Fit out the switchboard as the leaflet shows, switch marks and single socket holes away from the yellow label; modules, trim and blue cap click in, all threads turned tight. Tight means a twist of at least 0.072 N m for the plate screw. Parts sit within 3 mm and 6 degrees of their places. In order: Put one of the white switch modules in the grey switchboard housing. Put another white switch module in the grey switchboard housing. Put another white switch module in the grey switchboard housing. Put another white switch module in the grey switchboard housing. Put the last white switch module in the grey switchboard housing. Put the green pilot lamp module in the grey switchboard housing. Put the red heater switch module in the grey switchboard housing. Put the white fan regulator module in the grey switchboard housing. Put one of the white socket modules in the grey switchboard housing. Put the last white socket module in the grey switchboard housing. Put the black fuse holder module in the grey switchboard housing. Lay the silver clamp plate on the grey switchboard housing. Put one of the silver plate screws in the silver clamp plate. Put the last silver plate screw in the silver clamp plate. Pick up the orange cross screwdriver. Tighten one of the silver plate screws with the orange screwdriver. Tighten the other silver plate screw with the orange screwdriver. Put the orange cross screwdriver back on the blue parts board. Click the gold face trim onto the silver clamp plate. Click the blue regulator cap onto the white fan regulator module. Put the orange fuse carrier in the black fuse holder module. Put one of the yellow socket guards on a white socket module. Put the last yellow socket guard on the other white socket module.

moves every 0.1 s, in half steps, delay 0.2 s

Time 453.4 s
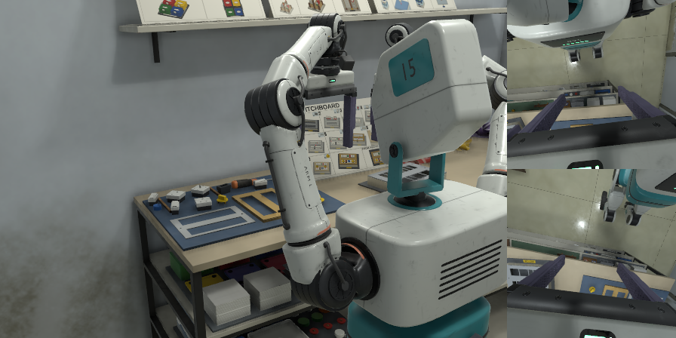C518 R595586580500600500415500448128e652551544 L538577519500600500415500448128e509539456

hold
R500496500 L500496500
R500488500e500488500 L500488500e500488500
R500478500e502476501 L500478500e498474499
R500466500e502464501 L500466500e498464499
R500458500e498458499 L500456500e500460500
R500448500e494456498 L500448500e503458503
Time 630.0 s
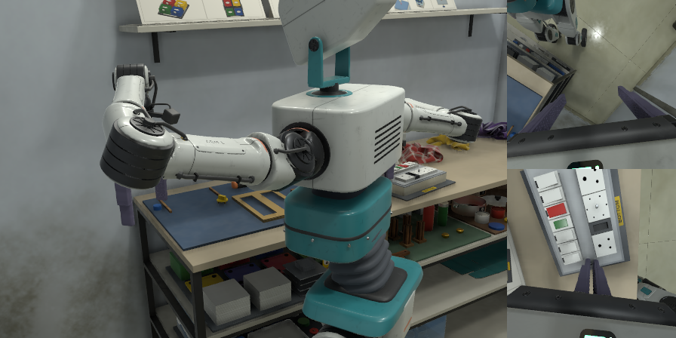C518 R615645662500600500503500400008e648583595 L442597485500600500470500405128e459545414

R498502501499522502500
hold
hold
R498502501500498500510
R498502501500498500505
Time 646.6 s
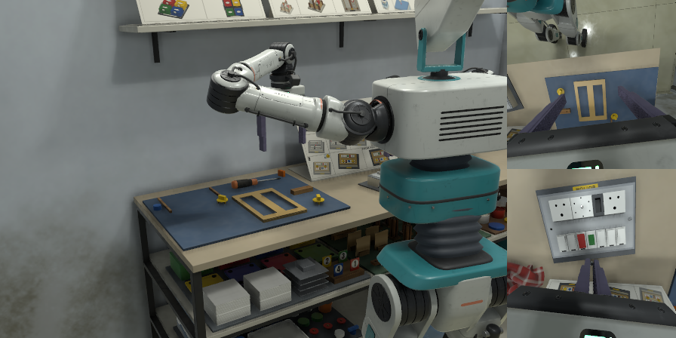C518 R629636697500600500405500469008e685563646 L521597606500600500412500453128e483544543

B500500460
B500500465
B500500471
L499500498 B500500477
B500500482
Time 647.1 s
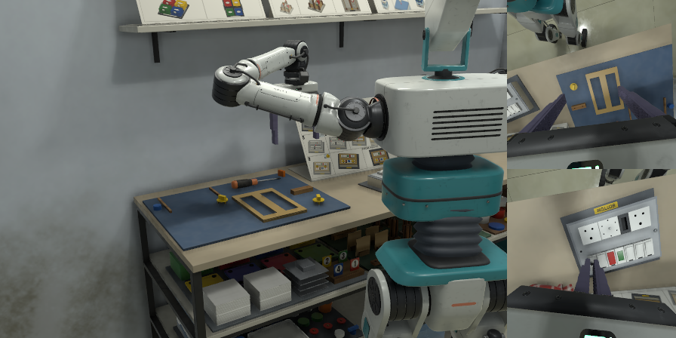C518 R651636694500600500402500483008e698563636 L531596619500600500406500466128e485544563

R498500501 B500500487
B500500493
hold
hold
R501510498
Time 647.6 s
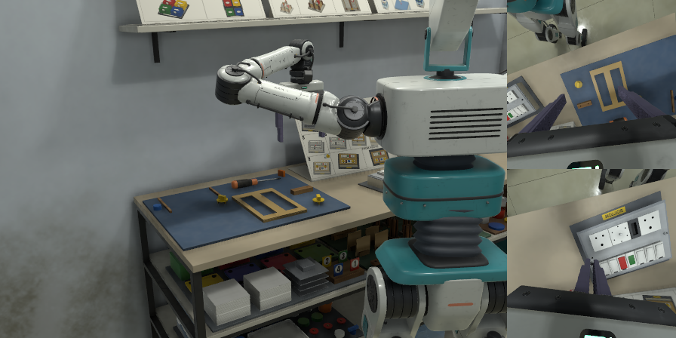C518 R657636693500600500401500487008e702563632 L534597623500600500405500470128e485545568

R501520498
R502526499
R500524500
R500520500
R500514500
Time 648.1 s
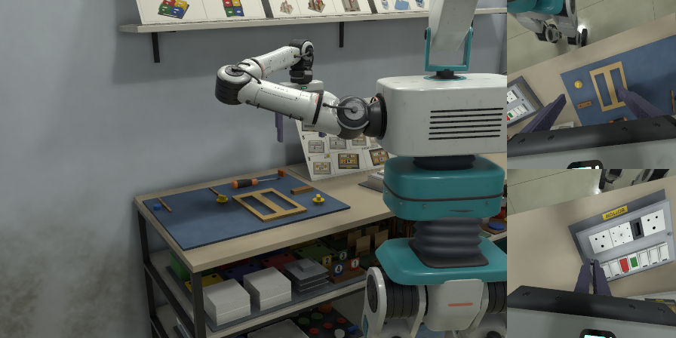C518 R657640692500600500401500487008e702565632 L534597623500600500405500470128e485545568

R500512500
R500510500
R500508500
hold
R500502500
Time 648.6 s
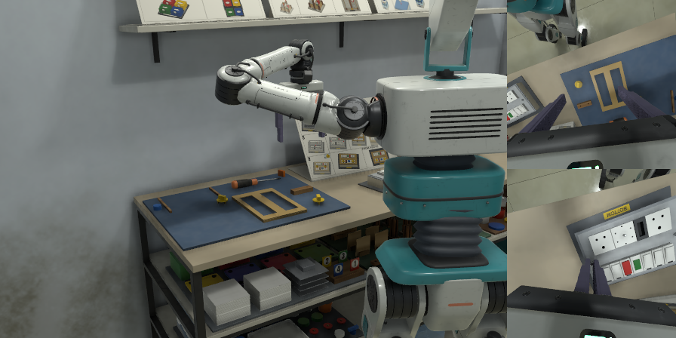C518 R657644692500600500401500487008e702567632 L534597623500600500405500470128e485545568

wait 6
R500502500
R500504500
R500504500
hold
R500502500
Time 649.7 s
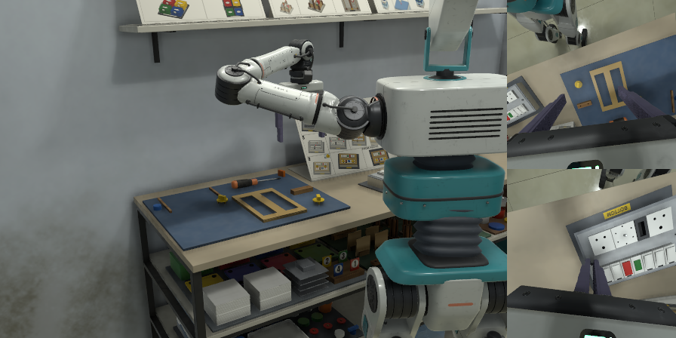C518 R657644692500600500401500487008e701567632 L534597623500600500405500470128e485545568

hold
hold
hold
hold
R504500501
hold
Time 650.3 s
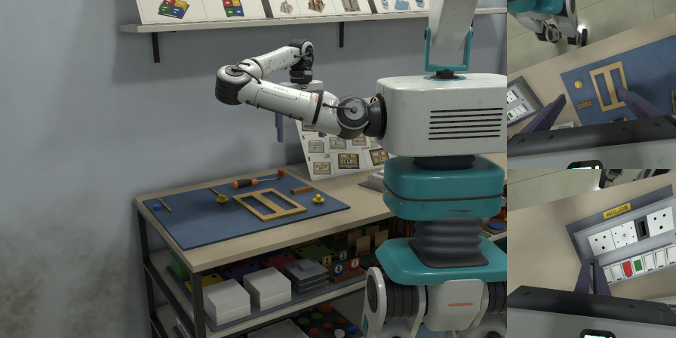C518 R657645692500600500401500487008e701567632 L534597623500600500405500470128e485545568

hold
R504502499
R504506499500508500500
R504506499500548500500
R504504499499590498500
R506502500499608498500
R506502500498614499500
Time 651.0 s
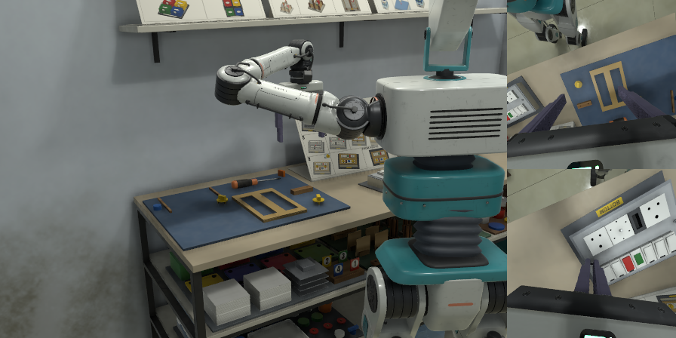C518 R657645692499600500402499521008e702568632 L534597623500600500405500470128e485545568

R506502500500614500500
R506502500501614498500
R506502500499614498500
R506502500498614499500
R506502500500614500500e500492500 Le500500500
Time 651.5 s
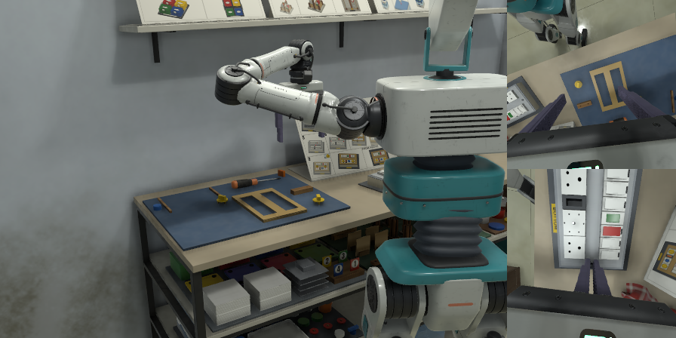C518 R657645692499600500470500595008e701567632 L534597623500600500405500470128e485545568

R506502500501616498500
R506502500499616498500
R506502500499614498500
R506502500498614499500
R506502500498614499500
